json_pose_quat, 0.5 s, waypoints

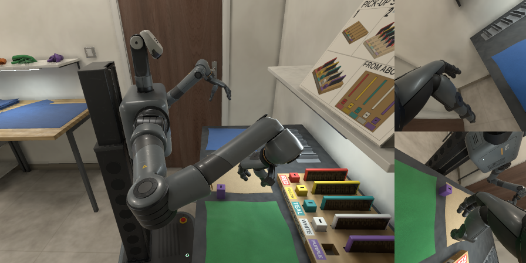R 399 -322 891, 28 21 -94, -63 78 -1, 44, tips 17 16 124, 26 77 124, 6 77 125, -13 40 67. L 451 380 951, 0 0 -100, -100 0 0, 96, tips 17 13 122, 29 -106 123, 6 -107 125, -18 -107 121. Base. Camera 140 -881 1379, 11 89 -45, 99 -15 -5
{"right": {"position": [0.399, -0.322, 0.891], "rotation": [0.172, -0.330, 0.927, 0.054], "gripper": 0.044, "thumb": [0.017, 0.016, 0.124], "index": [0.026, 0.077, 0.124], "middle": [0.006, 0.077, 0.125], "ring": [-0.013, 0.040, 0.067]}, "left": {"position": [0.451, 0.380, 0.951], "rotation": [0.001, 0.707, -0.707, 0.000], "gripper": 0.096, "thumb": [0.017, 0.013, 0.122], "index": [0.029, -0.106, 0.123], "middle": [0.006, -0.107, 0.125], "ring": [-0.018, -0.107, 0.121]}, "base": [0.000, 0.000, 0.000]}

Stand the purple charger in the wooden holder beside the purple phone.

{"right": {"position": [0.291, -0.304, 0.882], "rotation": [0.146, -0.592, 0.786, 0.100], "gripper": 0.045, "thumb": [0.017, 0.017, 0.124], "index": [0.027, 0.077, 0.124]}}
